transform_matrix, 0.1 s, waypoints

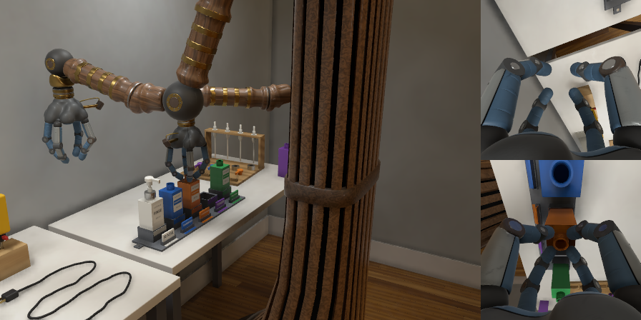R 395 55 161, -1 0 -100, 71 -70 0, 35, tips 0 -28 176, 26 0 176, 0 26 176, -26 0 176. L 614 364 280, 0 -1 -100, -91 -43 0, 50, tips 0 35 178, 34 0 179, 0 -35 179, -35 0 179. Base. Camera -549 1271 698, 49 -82 -30, -86 -52 0
right matrix: 0.702 0.712 -0.007 0.395 0.712 -0.702 -0.002 0.055 -0.006 -0.004 -1.000 0.161; gripper: 0.035; thumb: 0.000 -0.028 0.176; index: 0.026 0.000 0.176; middle: 0.000 0.026 0.176; ring: -0.026 0.000 0.176
left matrix: 0.425 -0.905 0.001 0.614 -0.905 -0.425 -0.006 0.364 0.005 0.002 -1.000 0.280; gripper: 0.050; thumb: 0.000 0.035 0.178; index: 0.034 0.000 0.179; middle: 0.000 -0.035 0.179; ring: -0.035 0.000 0.179
base: 0.000 0.000 0.000

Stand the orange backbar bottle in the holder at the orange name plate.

right matrix: 0.703 0.712 0.001 0.395 0.712 -0.703 -0.005 0.055 -0.003 0.004 -1.000 0.167; gripper: 0.012; thumb: 0.000 -0.019 0.172; index: 0.012 0.000 0.169; middle: 0.000 0.012 0.169; ring: -0.011 0.000 0.169
left matrix: 0.432 -0.902 -0.001 0.614 -0.902 -0.432 -0.005 0.363 0.004 0.003 -1.000 0.281; gripper: 0.051; thumb: 0.000 0.035 0.179; index: 0.035 0.000 0.178; middle: 0.000 -0.035 0.178; ring: -0.035 0.000 0.178
